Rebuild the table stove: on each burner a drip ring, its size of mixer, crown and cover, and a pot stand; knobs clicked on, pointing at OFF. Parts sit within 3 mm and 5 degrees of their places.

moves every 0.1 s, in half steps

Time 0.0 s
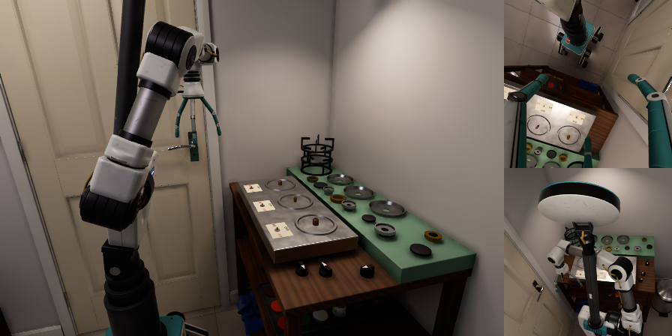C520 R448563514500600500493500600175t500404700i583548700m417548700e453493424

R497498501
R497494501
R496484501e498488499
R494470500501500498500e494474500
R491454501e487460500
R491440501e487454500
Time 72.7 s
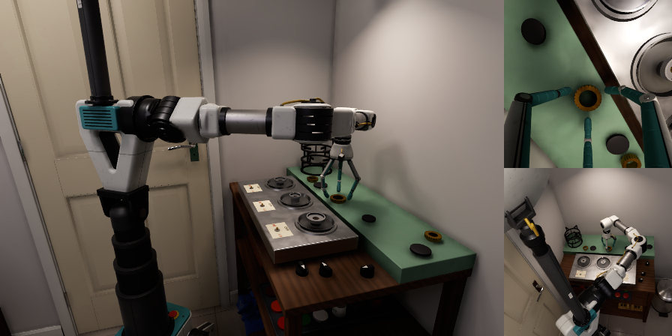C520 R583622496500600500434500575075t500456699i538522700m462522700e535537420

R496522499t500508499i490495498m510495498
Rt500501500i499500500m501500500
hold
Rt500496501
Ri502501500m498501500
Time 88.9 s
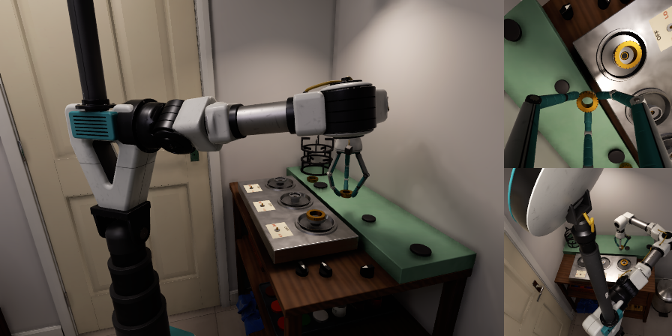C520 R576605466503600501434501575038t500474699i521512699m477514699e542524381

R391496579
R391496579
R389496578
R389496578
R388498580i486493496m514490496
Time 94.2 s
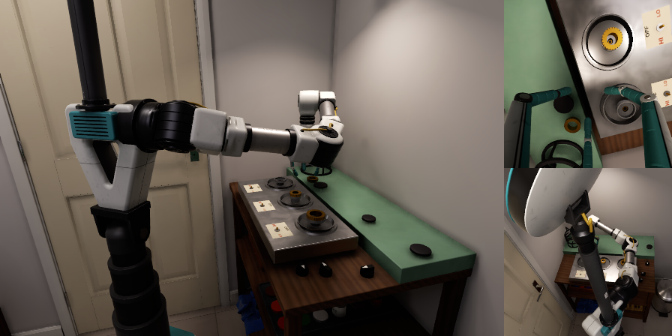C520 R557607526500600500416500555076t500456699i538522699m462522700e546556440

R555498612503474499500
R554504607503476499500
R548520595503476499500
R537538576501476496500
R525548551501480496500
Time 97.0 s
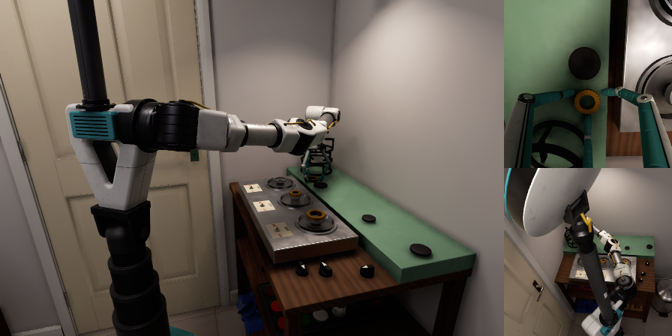C520 R570625551500600500405500532062t500462699i532519699m468519699e534556467

hold
Rt500504500i495497500m504498500
hold
Rt500504500i495497499m504498500
Rt500504500i495497500m504498500
Rt500504500m504497500
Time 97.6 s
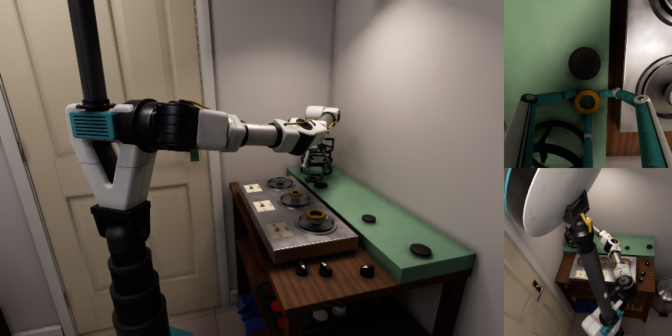C520 R570625551500600500405500533052t500467699i527515699m472517699e534556467

Rt500504500i496498500m504497500
Rt500501500i498499499m501499499
Rt500505499i493496498m507496498
Rt500509498i487493497m513493497
Rt500511497i485491496m516491496
R497490497
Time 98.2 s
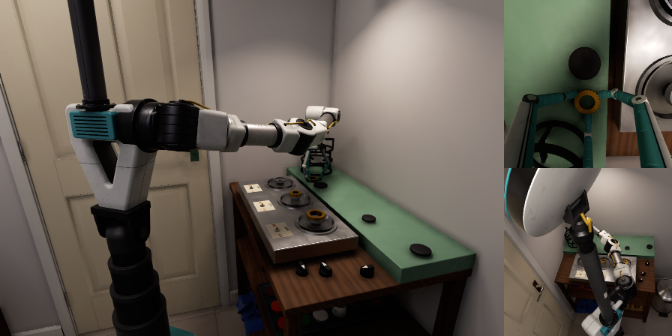C520 R570625551500600500405500533046t500470699i524514699m474515699e534556467

R497478497
R497458497m514491496
R496434499
R485416495
R466406488
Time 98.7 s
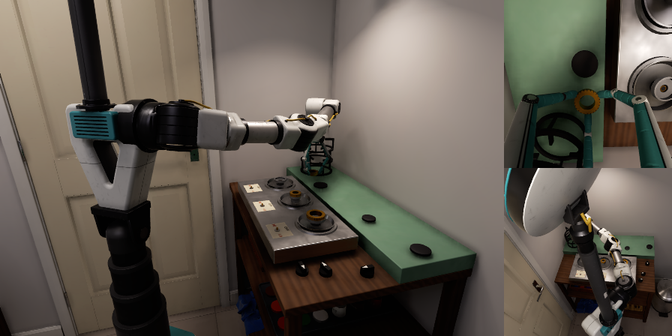C520 R569615550500600500405500532046t500470699i524514699m474515699e535553467

R438416477
R412440468
R393466461
R385486459
R381494459e516518455
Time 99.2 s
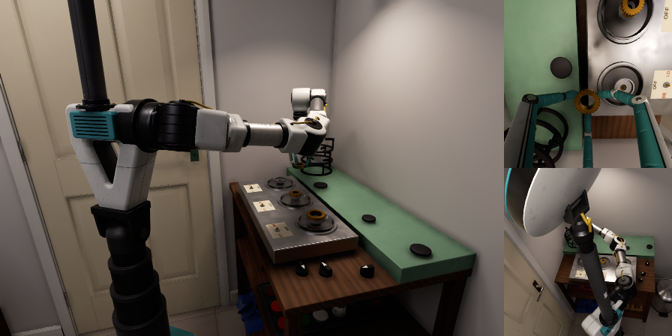C520 R550606544501600501405500532046t500470699i524514699m474515699e540554458

R379498459e514512460
R388508462e514500465
R410524467e510506470
R436536478e505512479
R462538487e503514486
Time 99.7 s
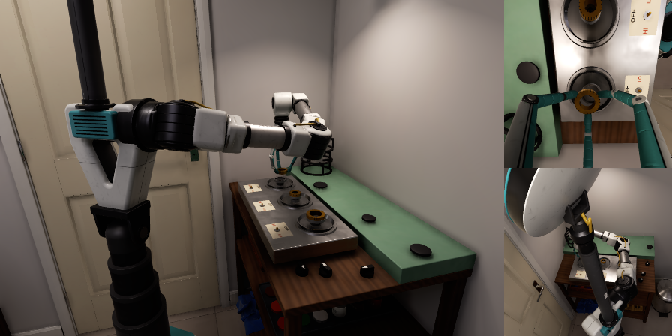C520 R532609538501600500405500533046t500470699i524514699m474515699e542556451

R481528494
hold
R496504499
R496498499
hold
hold
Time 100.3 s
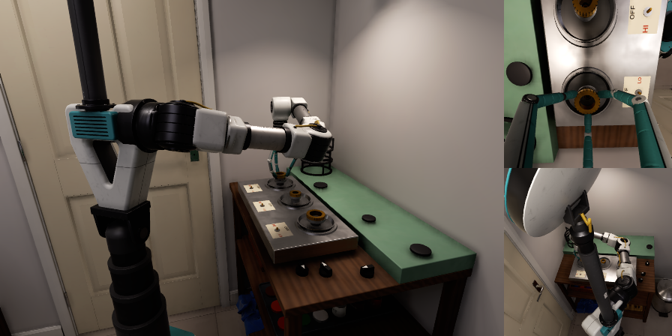C520 R530613537500600500405500533046t500470699i524514699m474515699e543557450

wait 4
R497498497
R498502495
R498508495
R497514497
R497514497
R496512499
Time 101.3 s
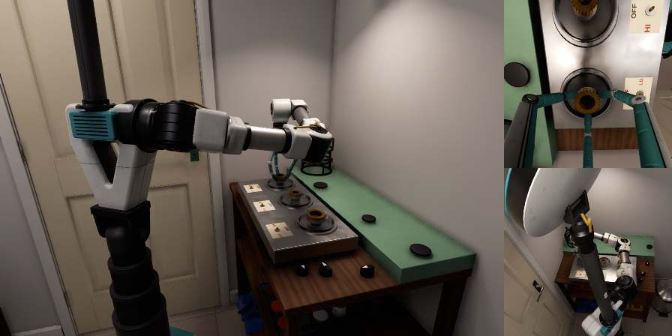C520 R530615536500600500405500533046t500470699i524514699m474515699e543558449

hold
hold
R498498499
hold
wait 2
Rt500508499i489494497m511494497
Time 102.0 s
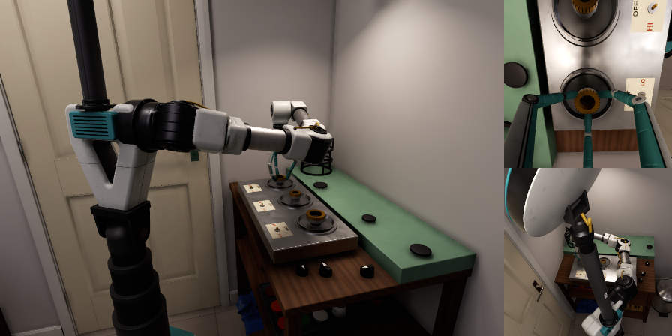C520 R530617537500600500405500533046t500470699i524514699m474515699e543558449

R496494499t500503499i496498499m504498499
R496492499t500499500i501500500m499500500
R496488499t500499500i501501500m499501500
R501476498t500498500i501501500m499501500
R507464498t500498500i502501500m498501500
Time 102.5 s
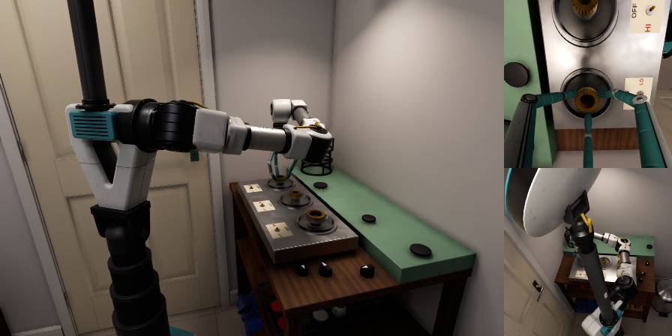C520 R530615537500600500405500532051t500467699i526515699m472517699e543558449

R527452496t500495500i506503500m495502500
R549450493t500489500i512507500m491505500
R579460491t500486501i514508500m488507500
R601474488t500491501
R616488487
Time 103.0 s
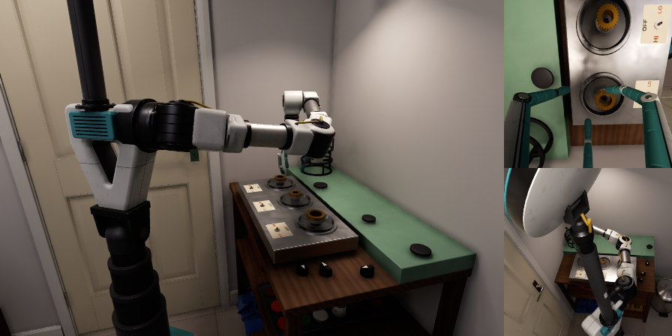C520 R542607536499600500405499533082t500452700i541523699m459523699e544553448

R623494487
R623500487
R621504486
R606522488
R584540489
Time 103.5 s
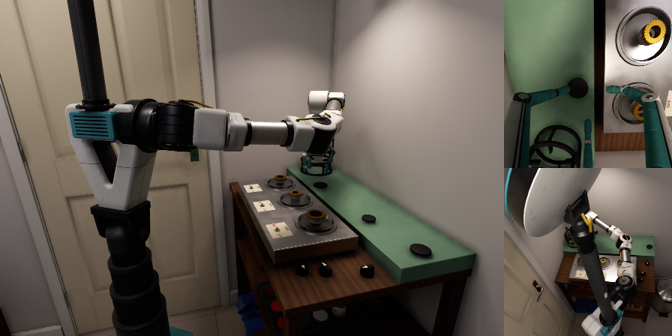C520 R569609533499600500405499533084t500452700i542524699m458524699e545550448

R553552493
R529550495
R510536497
R501520498
hold
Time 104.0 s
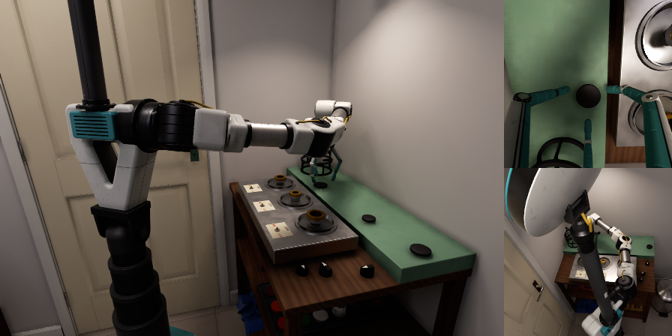C520 R575618532500600500405500532084t500452700i542524699m458524699e544553448

hold
hold
hold
R496516501t500505500i496498500m504498500
R496532501
R494542500t500504500i496498500m504498500
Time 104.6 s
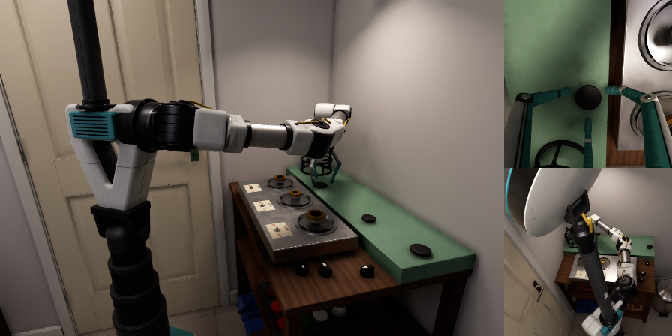C520 R575621533500600500405500532076t500456700i539522699m461522699e544554448

R496534501t500504500i495497500m505497500
R496520499t500501500i499499500m502499500
hold
hold
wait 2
Rt500505500i496498500m504498500
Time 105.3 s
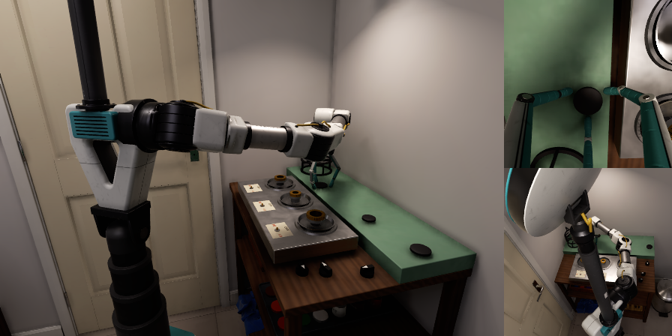C520 R575625533500600500405500533071t500458700i537521699m464521699e543556448

hold
Rt500505500i496498500m504497500
Rt500505500i496498500m504497500
Rt500506500i496498500m504498500
Rt500506500i496497500m504498500
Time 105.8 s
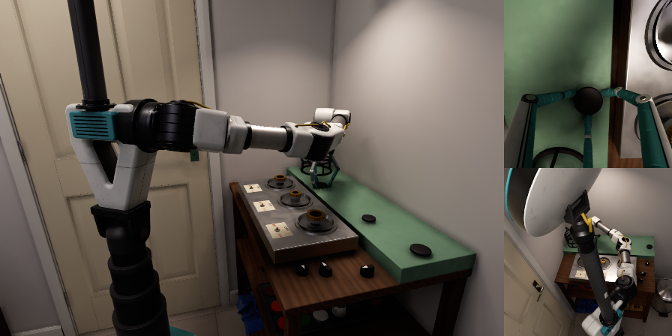C520 R575625533500600500405500533057t500466700i531518700m469518699e543556448

Rt500501500i499499500m501500500
Rt500505499i494496499m506495499
Rt500510497i488493497m512492497
Rt500513497i484491496m516490496
R496490499t500512497
R496476499
R496452499m515490496
R497426497
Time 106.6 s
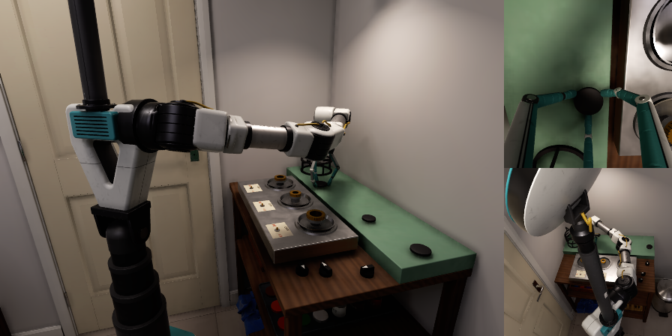C520 R575623533500600500405500533054t500468699i529518699m470518699e544555448

R490408480
R483402452
R473418417
R466448389
R459474372
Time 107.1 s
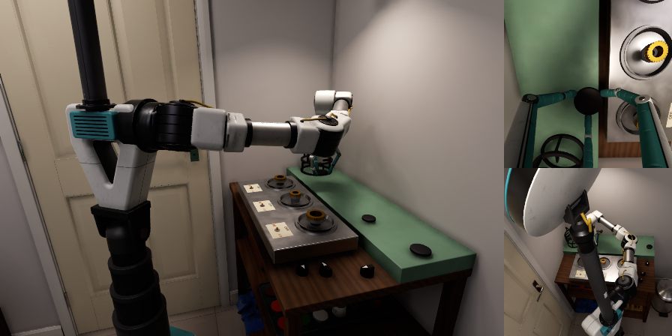C520 R572607522500600501405500533054t500468699i529518699m470518699e548550436

R456490364
R456494362
R454496362
R456496364
R456496364
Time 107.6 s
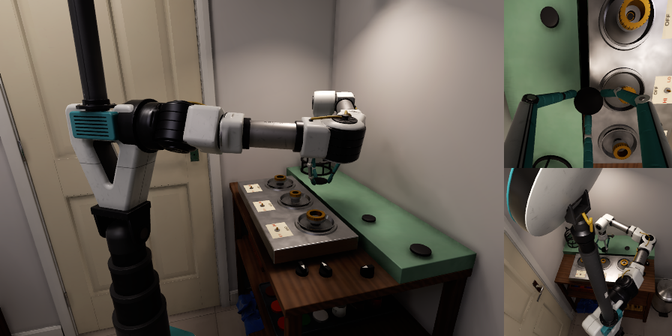C520 R563606494501600501405500533054t500468699i529518699m470518699e550544406

R456496364
R454496364
R454496364
R456496364e440410374
R459500374
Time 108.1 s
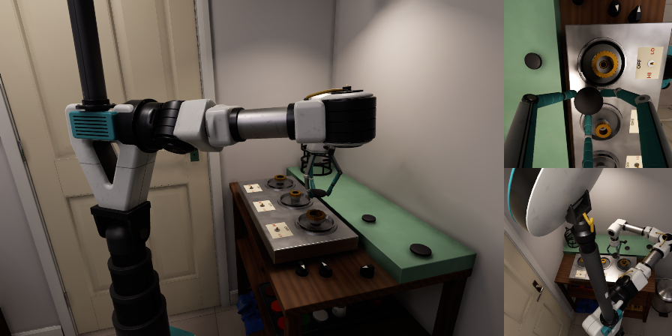C520 R555606466501600500405500532054t500468699i529518699m470518699e541526378

R464508390
R472518416
R480526447
R488522473
R494514487
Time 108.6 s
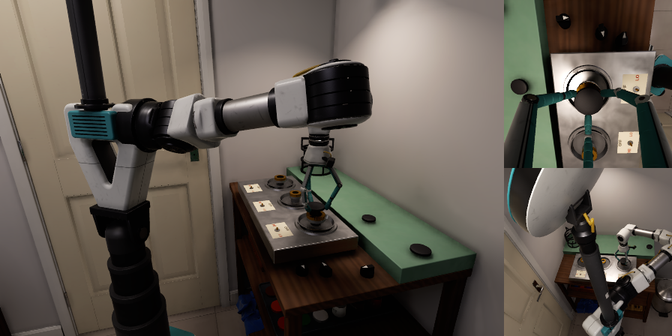C520 R550610450500600500405500532054t500468699i529518699m470518699e532517365

hold
hold
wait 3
R497496501
hold
R499496502
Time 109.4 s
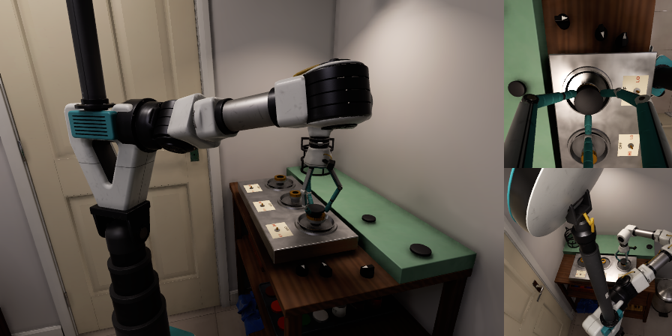C520 R550611449500600500405500532054t500468699i529518699m470518699e532517364

R497496501
hold
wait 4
R499500497
R498502493
R498508493
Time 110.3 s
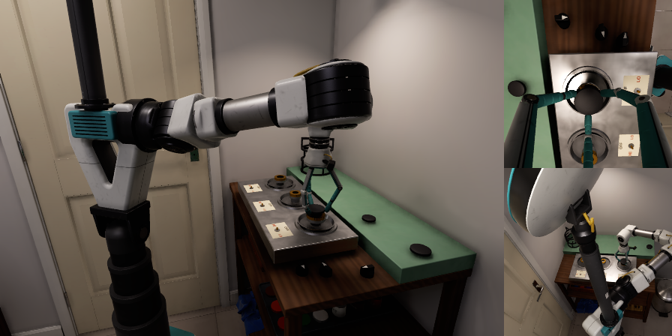C520 R550612449500600500405500532054t500468699i529518699m470518699e532517365

R498510495
R496512499
R498510499
hold
hold
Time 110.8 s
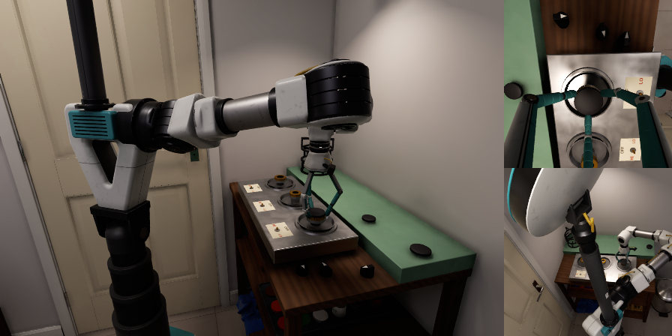C520 R550615449500600500405500533054t500468699i529518699m470518699e532517365

hold
Rt500508498i488494497m512492497
Rt500503499i496498499m504497499
R496492499t500499500i501500500m499500500
R498488499t500499500i501501500m499501500
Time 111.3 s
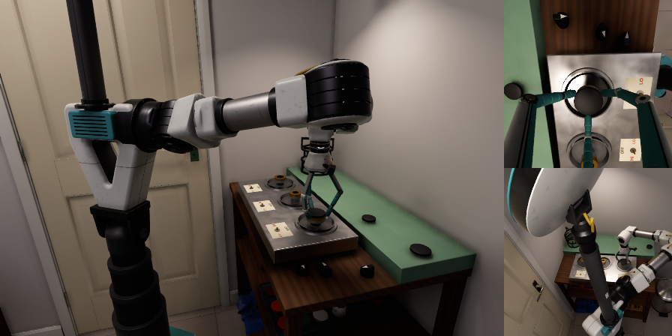C520 R550614449500600500405500533057t500466699i530518699m469518699e532517365

R500476500t500499500i502501500m499501500
R506462502t500498500i502501500m498501500
R528452505t500494500i504502500m496502500
R554450508i503501500m497501500e508510509
R588462513e519526519
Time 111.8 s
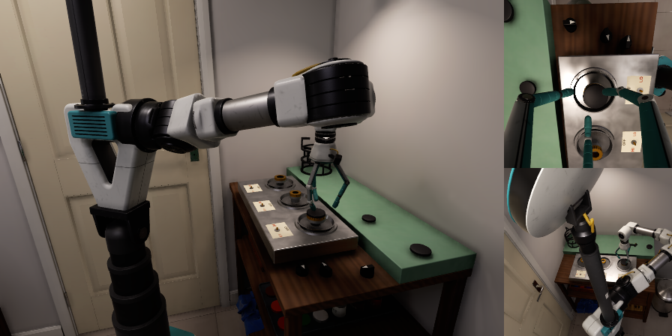C520 R556607450500600500405500532067t500460699i534520699m465520699e532516365

R612476517i501500500
R626488520
R631496519
R631502519
R627508518
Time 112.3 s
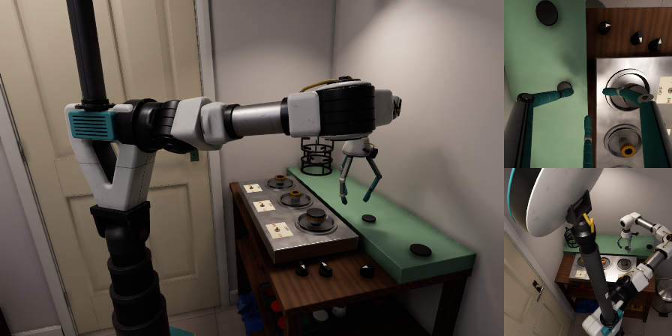C520 R582605454499600500405499532067t500460699i535520699m465520699e539524374

R607530515
R583552511
R549562506
R525558502
R506540500
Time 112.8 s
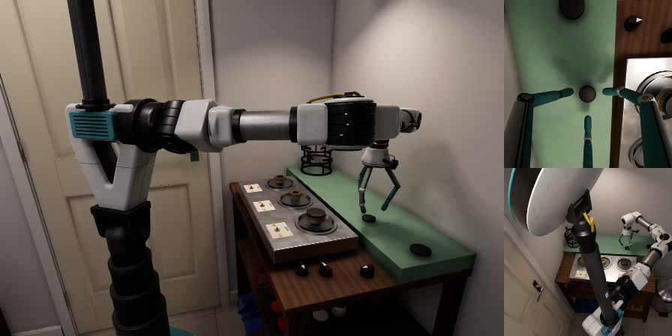C520 R597616456499600500405499532067t500460699i535520699m465520699e544531383

R500522500
hold
hold
hold
hold
R496514499t500505500i496497500m504498500
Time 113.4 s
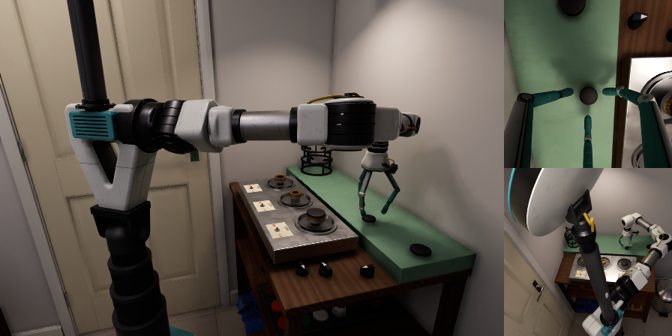C520 R597618456500600500405500533067t500460699i535520699m465520699e544532384

R496532499
R494540498t500504500i496498500m504498500
R496536499t500504499i495497499m506497499
R496520499t500501500i499500500m501499500
hold
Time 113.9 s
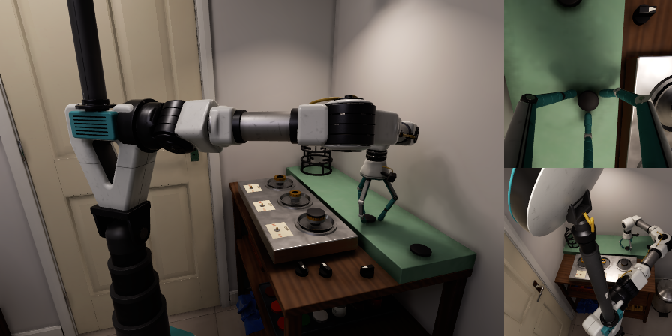C520 R597625456500600500405500532054t500466699i529517699m471516699e545532385

hold
R496498499
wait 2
Rt500504500i496498500m504498500
hold
Rt500504500i496497500m504498500
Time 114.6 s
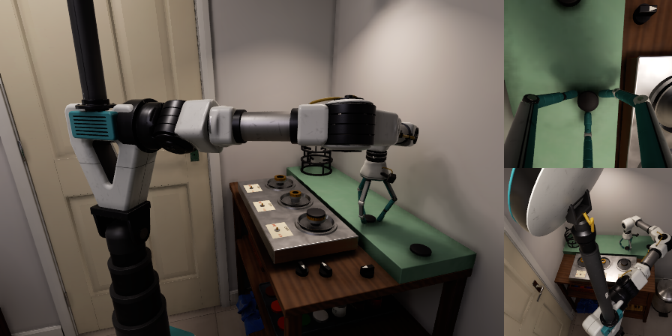C520 R596625456500600500405500533048t500470699i526515699m474515699e545533385

Rt500504500i496497500m504498500
Rt500504500i496498500m504498500
Rt500504500i496498500m504498500
Rt500499500i499500500m501500500
Rt500504499i494496498m506496498
Rt500509498i488493497m512493497
Rt500512497i485492495m516491495
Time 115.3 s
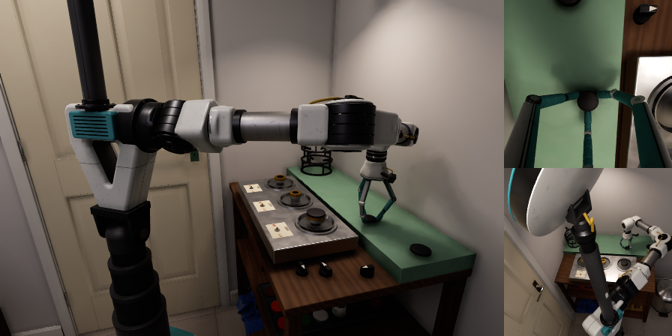C520 R597625456500600500405500533039t500474699i523513699m477513699e545533385

R498490499
R498476499
R498454499
R496432499
R487410506
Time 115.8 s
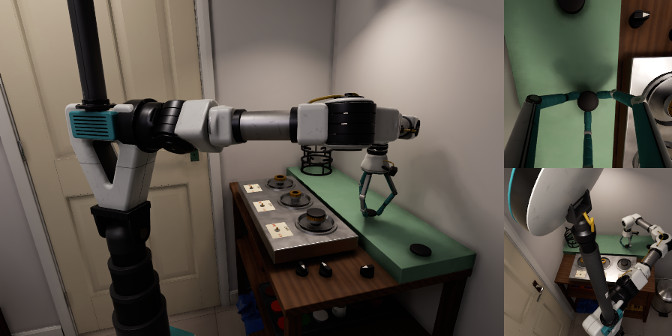C520 R597618456500600500405500533038t500475699i522513699m477513699e544532384

R471398516
R447406532
R419434551
R398464562
R389482572
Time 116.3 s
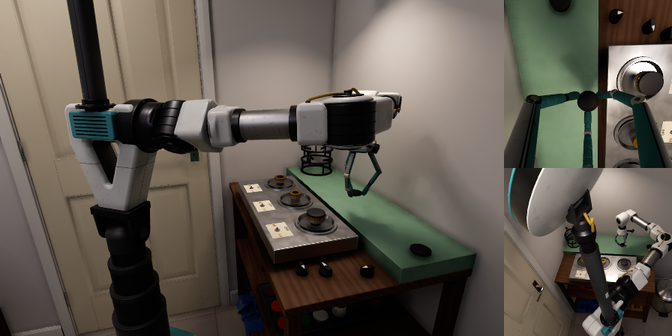C520 R583604465500600500405500532038t500475699i522513699m477513699e544530383

R386492573
R384494572m516493496
R384496572
R384496572
R384496572
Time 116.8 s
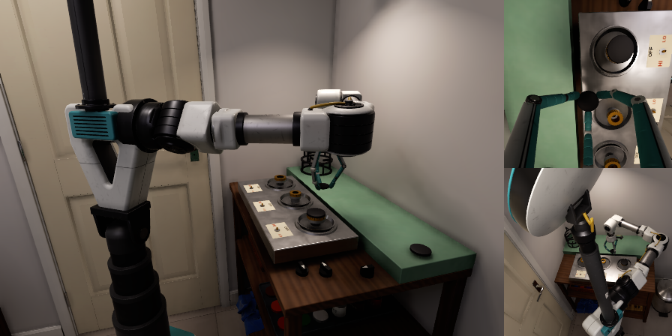C520 R560604480500600500405500533038t500475699i522513699m478513700e547535391

R384498572
R394506567e513536566
R411520556
R436530539
R461534522
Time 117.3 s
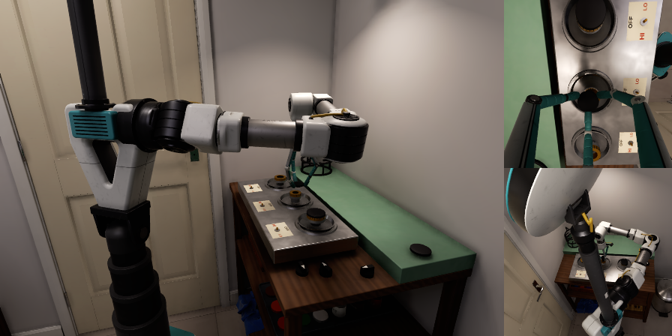C520 R542608492500600500405500533038t500475699i523513699m478513700e549543403

R480528508t500509498i484493496m515492495
R491516501
hold
hold
hold
R498506499
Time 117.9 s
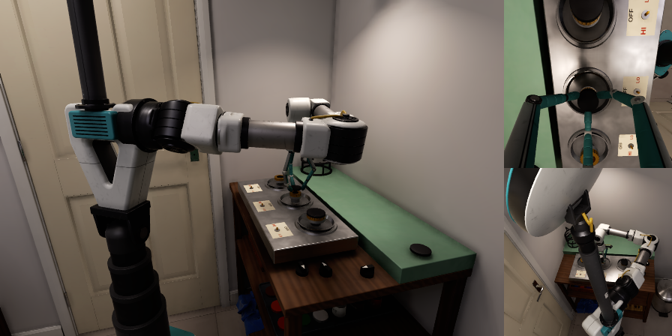C520 R540611493500600500405500533039t500475699i522513699m478513699e549544405

R497516501
R497520501
R497516501
R496508499
hold
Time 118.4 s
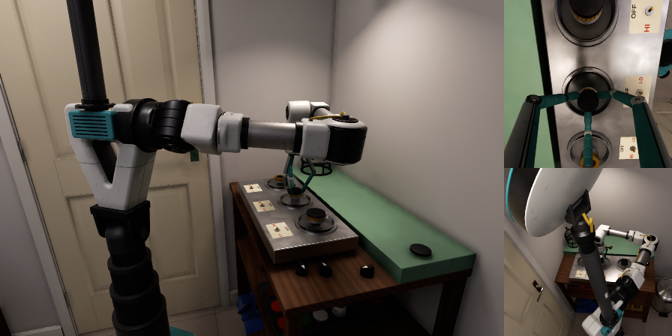C520 R540614493500600500405500533038t500475699i522513699m478513699e549545405

hold
hold
R501500498
R503498499
R502498501
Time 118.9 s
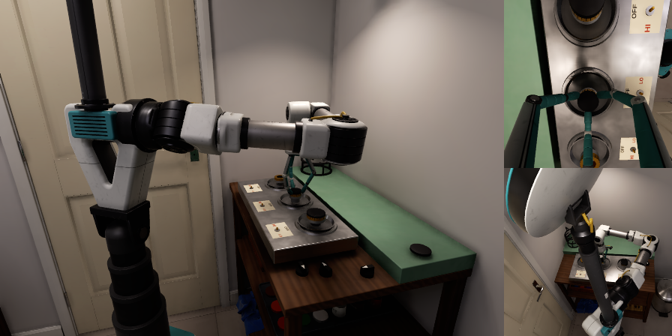C520 R540614493500600500405500533038t500475699i522513699m478513699e549545404

R497494503
R492494504
R491494501
R491496497
hold
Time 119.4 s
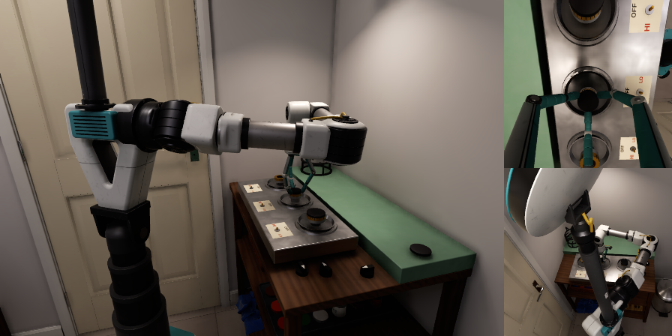C520 R540614493500600500405500533039t500475699i522513699m478513699e549545405

R494496492
R499496491
R503496492i484493495m516494496
R503496497
R504498501
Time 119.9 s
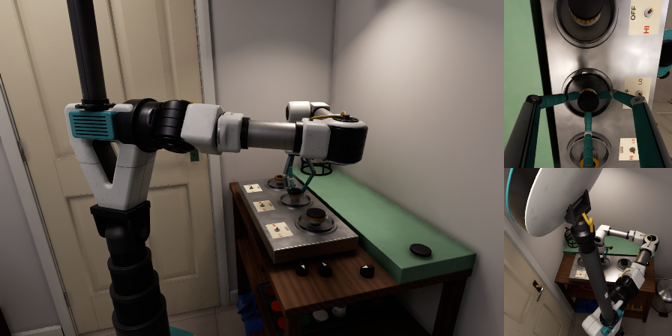C520 R540614492500600500405500533039t500475699i522514699m478514699e549545404

R502498505
R499496504
R494496504
R494496500
R494498498
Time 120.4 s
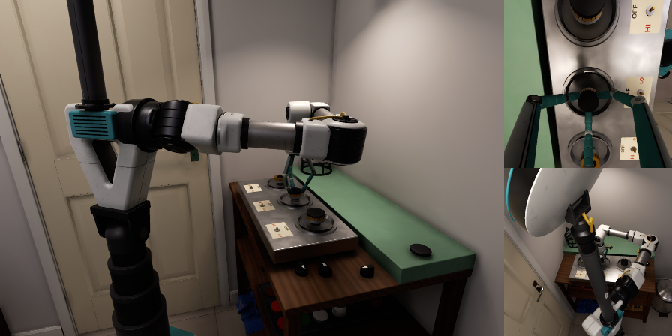C520 R541614493500600500405500533039t500475699i522514699m478514699e549545405

R497500497
R497502497
hold
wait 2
Rt500506499i488494497m512494497
R496494499t500502499i496498499m504498499
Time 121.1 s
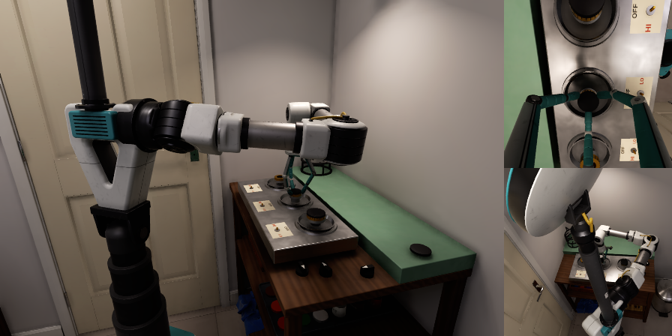C520 R541615493500600500405500533039t500475699i522514699m478514699e549545404

R496492499t500499500i501500500m500501500
R496488499t500499500i501501500m499501500
R499476497t500498500i501501500m499501500
R505462491t500498500i502501500m498501500
R522450474t500495500i505503500m495502500
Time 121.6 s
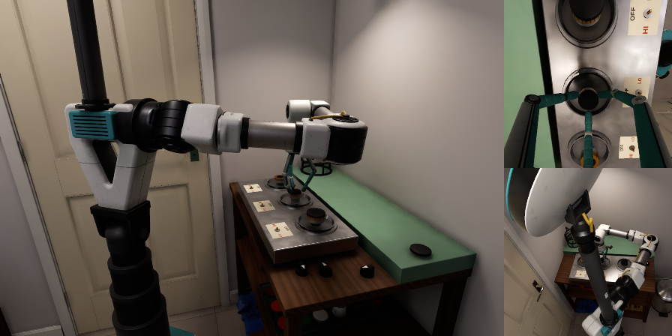C520 R541612493500600500405500533044t500472699i525515700m475515700e549544404

R540448452t500489501i509505500m491505500
R562462424t500485501i512507500m488506500
R579478406i509505500
R589490395
R592494392
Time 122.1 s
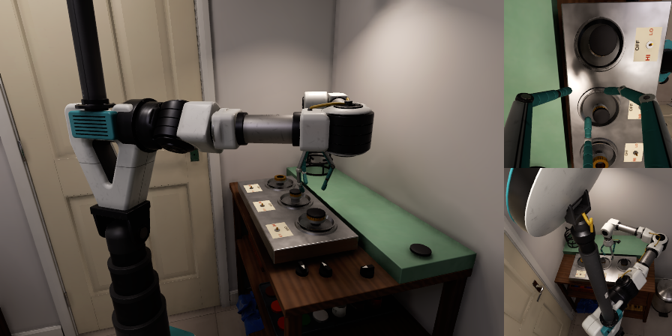C520 R554605478500600500405500533075t500456700i538522700m462522700e546534389

R593496390e464442414
R593496390
R592498392
R592498392
R592498392
